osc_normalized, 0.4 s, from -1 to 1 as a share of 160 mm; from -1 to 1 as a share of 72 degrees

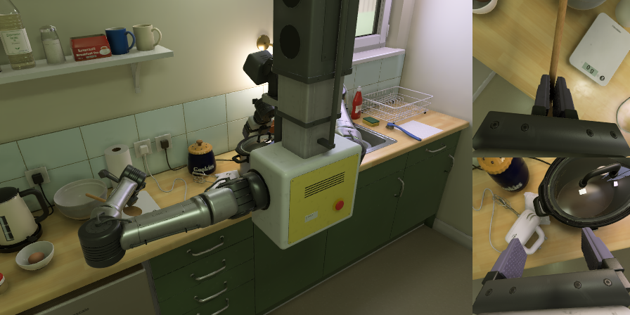R 476 -128 475, 56 -5 -82, -10 -100 0, 84. L 431 503 373, 52 29 -80, 48 -88 -1, 9. Base. Camera -703 643 1116, 76 -43 -48, -51 -86 -4

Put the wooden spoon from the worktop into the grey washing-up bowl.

[0.000, 0.000, 0.000, 0.000, 0.000, 0.000, -0.80, -0.044, -0.701, 0.139, -0.003, 0.002, -0.484, 1.00, 0.000, 0.000, 0.000]
